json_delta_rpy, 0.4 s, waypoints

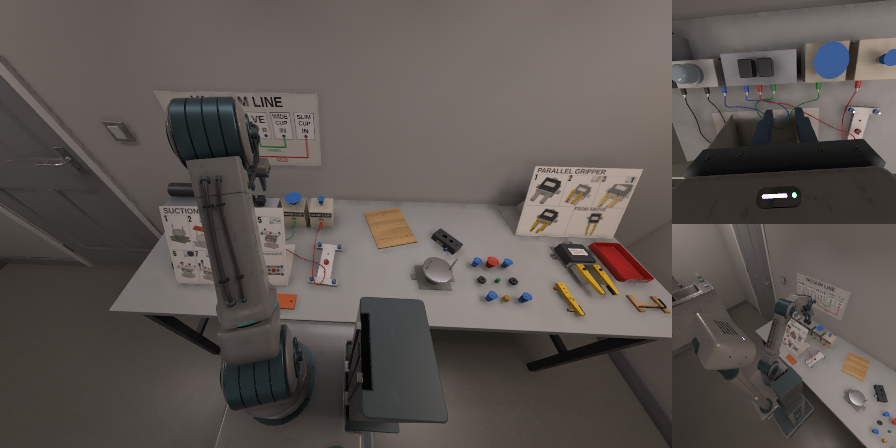R 244 -559 265, 5 -15 -99, -100 -5 -5, 31. Base. Head -87 48. Camera -72 72 789, 3 -66 -75, -100 -5 0

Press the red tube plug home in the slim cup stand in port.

{"arm": {"position": {"x": -132.1, "y": -1.9, "z": -83.9}, "rotation": {"roll": -1.9, "pitch": -1.4, "yaw": 1.4}}, "head": {"pan": 0.1, "tilt": 0.0}}
